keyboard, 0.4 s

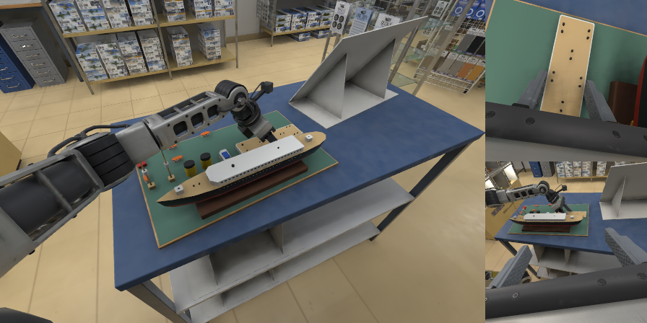R 382 116 139, -59 40 70, 74 -8 67, 110. L 81 418 504, 52 81 28, 48 0 -88, 55. Base. Head 13 46. Camera 446, 0 72 69, 100 0 0

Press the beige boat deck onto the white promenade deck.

L> a1 r24 s3 x10
